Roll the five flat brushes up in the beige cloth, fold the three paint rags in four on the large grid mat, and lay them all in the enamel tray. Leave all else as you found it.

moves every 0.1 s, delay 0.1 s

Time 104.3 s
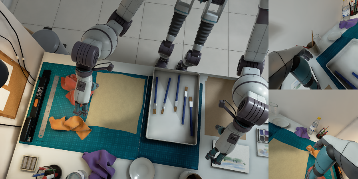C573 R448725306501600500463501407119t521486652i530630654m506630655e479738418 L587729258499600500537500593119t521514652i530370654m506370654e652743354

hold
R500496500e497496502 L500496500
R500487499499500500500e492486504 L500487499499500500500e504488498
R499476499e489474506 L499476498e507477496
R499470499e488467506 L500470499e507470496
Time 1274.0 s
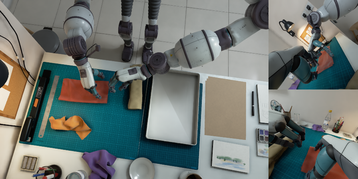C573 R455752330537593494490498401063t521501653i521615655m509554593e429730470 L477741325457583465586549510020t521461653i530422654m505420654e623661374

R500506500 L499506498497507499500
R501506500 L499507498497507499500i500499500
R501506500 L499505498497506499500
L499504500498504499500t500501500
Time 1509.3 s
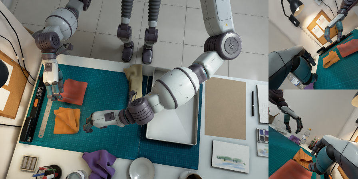C573 R408737316506584446499446416030t521533653i530583654m506583654e418750469 L455728276457587477588546509030t521468653i530417655m506417655e593691355

R494506478496503502500 L515502492500498505500
R497504486 L510501495500499503500
R499502495 L504500498
hold
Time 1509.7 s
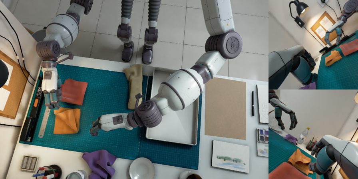C573 R405740307503582443497443418030t521533653i530583654m506583654e420751463 L461729273452584476585551511030t521468653i530417655m506417655e596695358

hold
L500501501
R500501500 L500502500
R500502500e505495502 L500502500e498497503
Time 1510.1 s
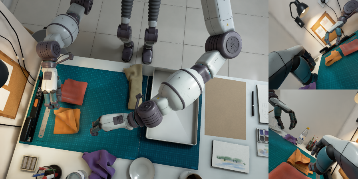C573 R405740307503582443497443418030t521533653i530583654m506583654e421751463 L461729273452584476585551511030t521468653i530417655m506417655e596695358

R500502501e506490504 L500501500e495494505
Re504484505 L500500500e493491507
R500503501e503482507 L500504502e492492508
R500502500e503479507 Le490489509
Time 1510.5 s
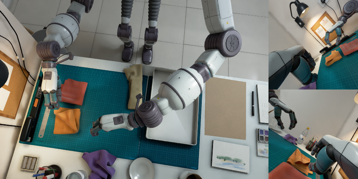C573 R405740307503582442497442418030t521533653i530584654m506583654e422747464 L461729272452584476585552511030t521468653i530417655m506417655e594693360

Re502477507 L500502501e488488510
Re502476507 Le487487511
Re502477506 Le486487511
R500501501e501478505 Le486487510
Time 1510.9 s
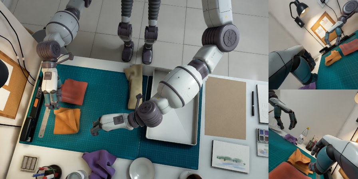C573 R405740307503582442497442418030t521533653i530583654m506583654e423738467 L461730273452584476585552511030t521468653i530417655m506417655e590688364

R500500500e500481504 L500500500e488488509
R500499500e500485502 Le490490507
R500498500e500489501 L500498500e493492505
Re500494501 L500499500e496495503
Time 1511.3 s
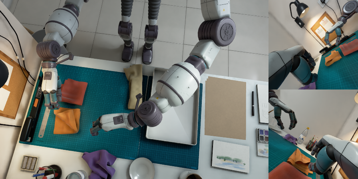C573 R405740307503582442497442418030t521533653i530583654m506583654e423730468 L461729273452584476585552511030t521468653i530417655m506417655e585683368

hold
hold
hold
hold
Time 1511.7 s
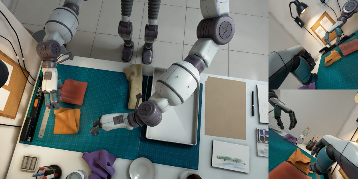C573 R405740307503582443497443418030t521533653i530583654m506583654e423729469 L461730273452584476585551511030t521468653i530417655m506417655e583682369

R500499499
R504503496499500500500
R509506493497500500500
R512508491497500500500
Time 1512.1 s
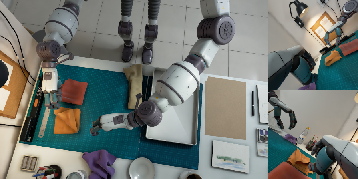C573 R405740307503582443497443418030t521533653i530583654m506583654e423729468 L461729273452584476585551511030t521468653i530417655m506417655e584682369

R512509491497500501500
R512508491496500501500
R511509492496500501500
R507508493497500500500
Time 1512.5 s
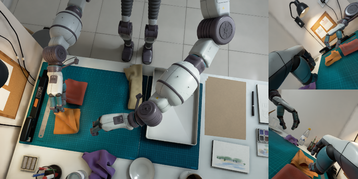C573 R410743303502579439498439421030t521533653i530583654m506583654e426729467 L461729273452584476585552511030t521468653i530417655m506417655e584682369

R504506494498500500500
R501506495 L500500500
R501506495498499500500
R501507495
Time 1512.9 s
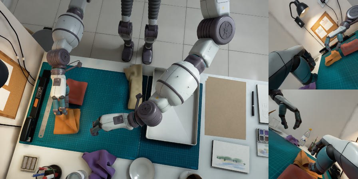C573 R413746300502577436498436423030t521533653i530583654m506583654e426729466 L461729273452584476585551511030t521468653i530417655m506417655e584682369

R501507496498499500500
R501503497
hold
hold
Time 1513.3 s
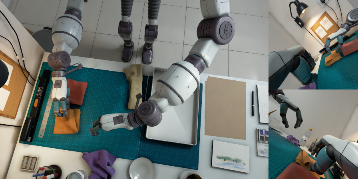C573 R413749298503575434499434425030t521533653i530583654m506583654e423728466 L460729273452584476585551511030t521468653i530417655m506417655e584682369

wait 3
R500501499
R500502498
R500502498
R500502498
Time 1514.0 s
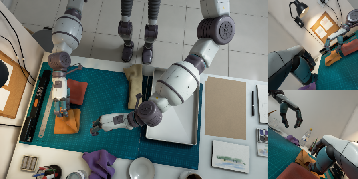C573 R413749298503575434499434425030t521533653i530583654m506583654e422728465 L461729273452584476585552511030t521468653i530417655m506417655e584682369

R501501498t500502500i500499500
R501501497t501506499i500497500m500498500
R501500496t500501500i500498500m500499500
R501501496t500503500m500499500
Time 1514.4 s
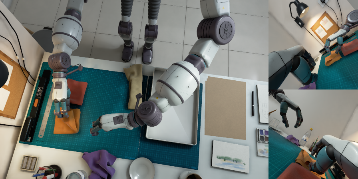C573 R414750297503575434499434425027t521535653i530582654m506583654e422728464 L461729273452584476585552511030t521468653i530417655m506417655e584682369

R501501497t500498500m500499500
R501501497t500501500i500499500
R501500497t500499500i500500501
R501500497t500501500i500499500
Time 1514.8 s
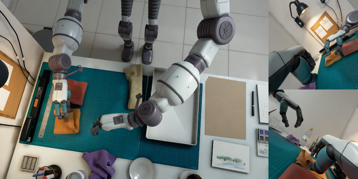C573 R414750295503575434499434425025t521536653i530581654m506581654e422728463 L461729273452584476585552511030t521468653i530417655m506417655e584682369

R501500498t500507499i500496499m500498500
R501500498t500501501i500498500
R501500498t500501500i500497500m500499500
R501499497t500497501i500501501
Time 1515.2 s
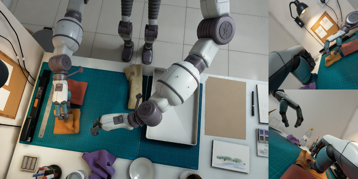C573 R414750294503575434499434425019t522540652i530578654m506580654e423728462 L461729273452584476585552511030t521468653i530417655m506417655e584682369

hold
R500500499i500501500
hold
hold
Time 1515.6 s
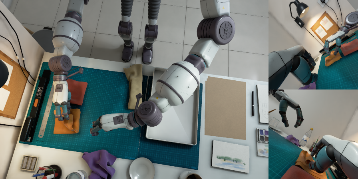C573 R415750293503575434499434425022t521537653i530579655m506580654e423727461 L461729273452584476585552511030t521468653i530417655m506417655e584682369

R500500498506499500500i500501500
R501500496512499500500t500499500
R502499494515498500500e509498478
R502501495516498500500m500501500e495494479
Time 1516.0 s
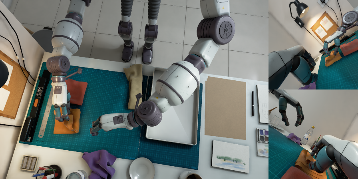C573 R415751293504582442500442418022t521537653i530580655m506580654e426728458 L460729273452584476585552511030t521468653i530417655m506417655e584682369

R500500495516499500500e490492477
R500500495516499500500e494492476
R500500496514499501500
R500500496512499502500
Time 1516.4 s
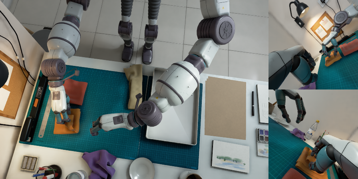C573 R415751291505592462502462408024t521536653i530580655m506581654e424725449 L460729273452584476585551511030t521468653i530417655m506417655e584682369

R501501497511499502500
R501501498511499502500
R501500497510499502500
R501501497510499501500
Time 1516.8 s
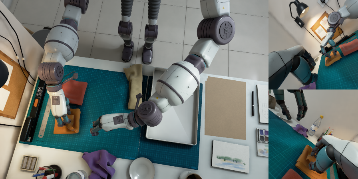C573 R415752291502597477504477403024t521536653i530580655m506581654e422722441 L461729273452584476585552511030t521468653i530417655m506417655e584682369

R501501497510499501500
R500501498510499502500t500501500i500499500m500499500
hold
R500500500t500502500i500498500
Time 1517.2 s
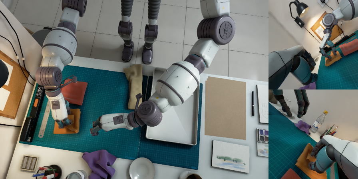C573 R416753291500600490506490401023t521536653i530579655m506580654e421719434 L461729273452584476585552511030t521468653i530417655m506417655e584682369

Rt500503499
R500500502t501508498i500495498m500498499
Rt501512497i500492498m500496499
R500500502t501512497i500492498m500496499
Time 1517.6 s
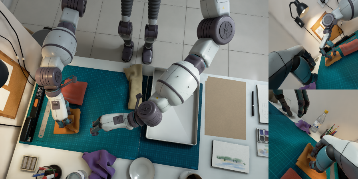C573 R416753291500600490506490401015t522542652i530576654m506579654e421718433 L461729273452584476585552511030t521468653i530417655m506417655e584682369

hold
R500500501t500505498i500497499m500498499
R500501502499500500500t500504499i500497499m500498500
hold
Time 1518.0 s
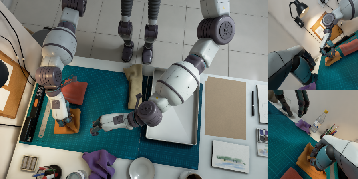C573 R416753292500600490506490401001t522550650i530570653m506575653e421719434 L461729273452584476585552511030t521468653i530417655m506417655e584682369

R500500502498500499500m500498500
R500499502496500499500t500504499i500496499
R500500503495500500500m500498500
R500500502495500500500
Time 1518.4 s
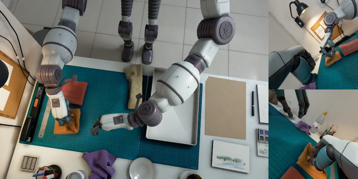C573 R416753292501599487506487401000t522551650i530570653m506573653e421720436 L461729273452584476585552511030t521468653i530417655m506417655e584682369

R500499502495500500500t501505499i500495499
R500500502495500500500m500499500
R500501502495500500500
R500500502495500499500t501506498i499494498m500498499
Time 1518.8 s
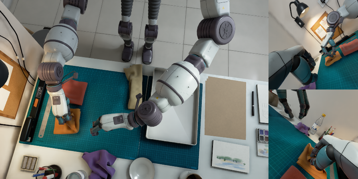C573 R416753293501598480506480402000t522551651i530570653m506572653e421721440 L461729273452584476585552511030t521468653i530417655m506417655e584682369

R500500502495500499500
R500500502495500500500
R500500501496500500500m500499500
R500500501497500500500
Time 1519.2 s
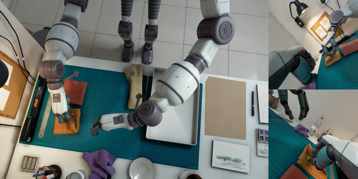C573 R416752293502596472505472404000t522552651i529570653m506570652e422723444 L461729273452584476585552511030t521468653i530417655m506417655e584682369

R500500501497500500500
R500501501496500500500
R500500501496500499500
R500500502497500499500
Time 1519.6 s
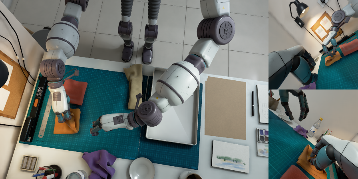C573 R415752293502595468505468405000t522552651i529570653m506570652e422724447 L461729273452584476585552511030t521468653i530417655m506417655e584682369

hold
hold
hold
R500499500
R500498500
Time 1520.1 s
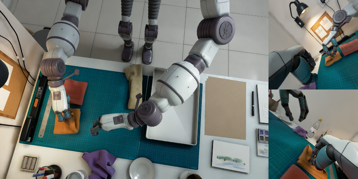C573 R415752294502594466505466406000t522552651i529570653m506570652e422724448 L461729273452584476585552511030t521468653i530417655m506417655e584682369

R499497500
R499498500
R499498500
R500498500
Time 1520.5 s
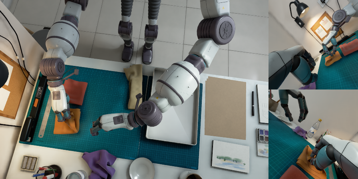C573 R415751294502594466505466406000t522552650i529570653m506570652e422724448 L461729273452584476585552511030t521468653i530417655m506417655e584682369

R499496499500501499500
R499495498501502498500
R499495498502502497500
R499495498502502497500
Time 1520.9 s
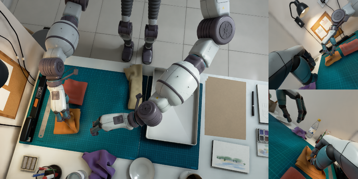C573 R415750293504594467503467406000t522552650i529570653m506570652e422724447 L461729273452584476585552511030t521468653i530417655m506417655e584682369

R499495498502502497500
R499494498502503497500
R498494498502504497500
R498494497503505496500
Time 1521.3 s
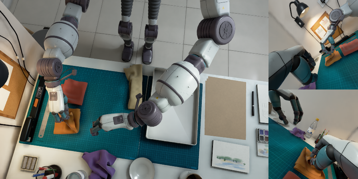C573 R415747293507595469498469405000t522552650i529570653m506570652e423724445 L461729273452584476585552511030t521468653i530417655m506417655e584682369

R497494496503506495500
R497493496503507495500e503498492
R497494496503507495500e498498494
R497494497502507496500e496497494
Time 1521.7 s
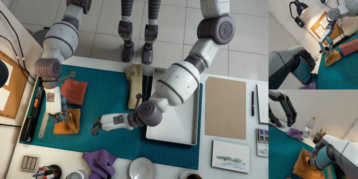C573 R414745291511595472487474404000t522552650i529570653m506570652e425723442 L461729273452584476585552511030t521468653i530417655m506417655e584682369

R499496498501504497500
hold
R500500500
hold
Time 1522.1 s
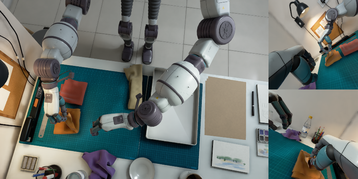C573 R413744291513595473482476405000t522552650i529570653m506570652e424722440 L461729273452584476585552511030t521468653i530417655m506417655e584682369

hold
hold
hold
R497498497502506497500e497498495
R495497494504511495500e496496490
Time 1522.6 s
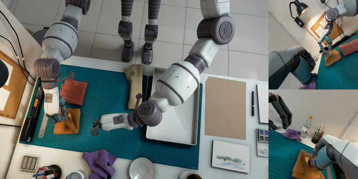C573 R413744291513595473481476405000t522552650i529570653m506570652e424722440 L461729273452584476585552511030t521468653i530417655m506417655e584682369

R493495491505513494500e501495486
R494496492505513493500e501494486
R494495492504514493500e498494487
R493496493504514494500e500494487
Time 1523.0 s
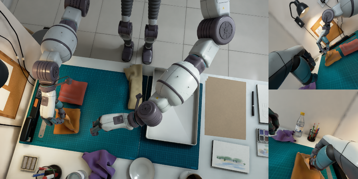C573 R411742288517596477464484408000t522552650i529570653m506570652e424720435 L461729273452584476585552511030t521468653i530417655m506417655e584682369

R494499493505514495500e500494486
R494498492505513495500e496492485
R494500493506513496500e498492485
R494501493506513496500e497491484
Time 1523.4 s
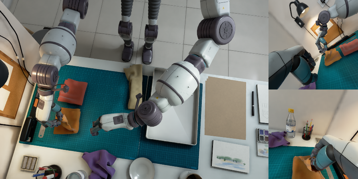C573 R409741285521596479446494416000t522552650i529570653m506570652e423718430 L461729273452584476585552511030t521468653i530417655m506417655e584682369

R495500493506513496500e495489484
R493501494506513496500e498490483
R494501494506513496500e503491482
R495502493506513496500e500490482
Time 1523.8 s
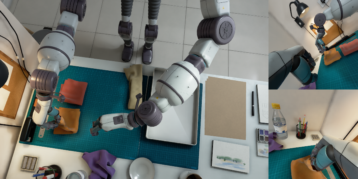C573 R406742282524596483429505430000t522552650i529570653m506570652e422714423 L461729273452584476585552511030t521468653i530417655m506417655e584682369

R495502493506512496500e493487483
R494502494506511496500e495486482
R494505495507510496500e501487481
R495505494507510496500e504487480
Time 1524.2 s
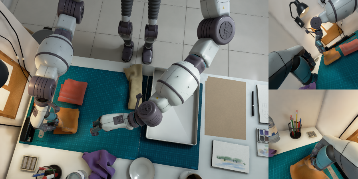C573 R404743280527595487420515442000t522552650i529570653m506570652e421709416 L461729273452584476585552511030t521468653i530417655m506417655e584682369

R495505494507510496500e498486481
R495504494507510496500e492483482
R493504495507510496500e494483481
R494504495506509496500
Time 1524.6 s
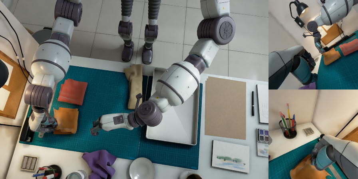C573 R402745277532595493413526458000t522552650i529570653m506570652e420703408 L461729273452584476585551511030t521468653i530417655m506417655e584682369

R497503497504506497500
hold
hold
hold
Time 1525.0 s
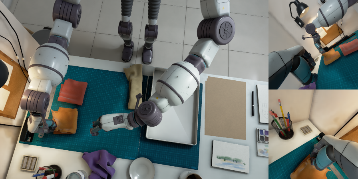C573 R401746277535594495411531466000t522552650i529570653m506570652e421699403 L461729273452584476585552511030t521468653i530417655m506417655e584682369

hold
hold
R500502499501502499500
R501504499502504498500
R503504498503504497500
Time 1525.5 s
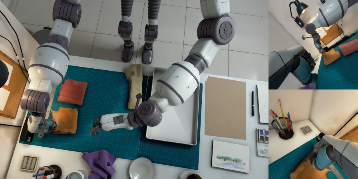C573 R401746277535594495411532466000t522552650i529570653m506570652e421699403 L461729273452584476585552511030t521468653i530417655m506417655e584682369

R503504499503504496500
R502504499503504496500
R501505499503504497500
R502504498502504497500
